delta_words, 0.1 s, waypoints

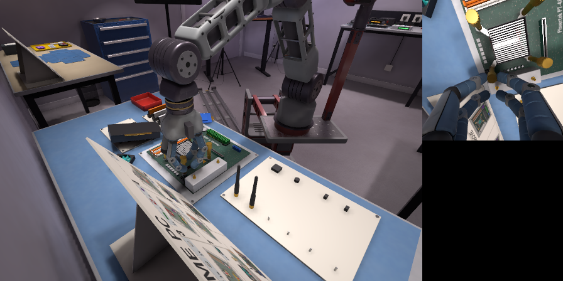R -68 359 406, 0 100 -1, 88 0 48, 14, tips 18 -15 147, 18 15 147, -18 13 146, -18 -13 146. Base. Camera 439, 0 59 81, 100 1 0

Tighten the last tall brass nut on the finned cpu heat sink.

R right 0 cw 3 close 14t500509496i500487494m500489494r500511494 B500500500
